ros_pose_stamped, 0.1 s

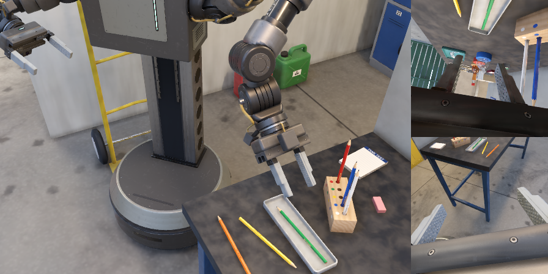R 433 -93 238, 21 89 -40, 98 -18 12, 110. L 567 578 137, 52 57 -64, -74 67 0, 50. Camera 1174 589 769, -71 -25 -65, -33 95 -1
right_pose: {position: {x: 0.4333, y: -0.0928, z: 0.2384}, orientation: {x: -0.623, y: -0.560, z: -0.449, w: 0.311}}
right_gripper: {position: 0.1100}
left_pose: {position: {x: 0.5672, y: 0.5779, z: 0.1368}, orientation: {x: -0.366, y: 0.828, z: 0.173, w: 0.388}}
left_gripper: {position: 0.0500}

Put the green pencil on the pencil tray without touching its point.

right_pose: {position: {x: 0.4336, y: -0.0918, z: 0.2387}, orientation: {x: -0.623, y: -0.561, z: -0.448, w: 0.310}}
left_pose: {position: {x: 0.5630, y: 0.5741, z: 0.1515}, orientation: {x: -0.364, y: 0.826, z: 0.176, w: 0.392}}
